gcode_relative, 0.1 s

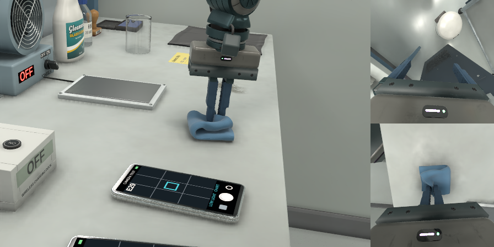R 313 -645 27, 3 -2 -100, 85 -53 3, 8. L 724 239 95, 0 0 -100, 0 100 0, 110. Camera 771 -126 314, -55 -73 -41, -81 58 7

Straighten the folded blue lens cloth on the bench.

T1 G91 G1 X-0.8 Y0.6 Z1.4 A0.0 B0.0 C0.0 S14.1
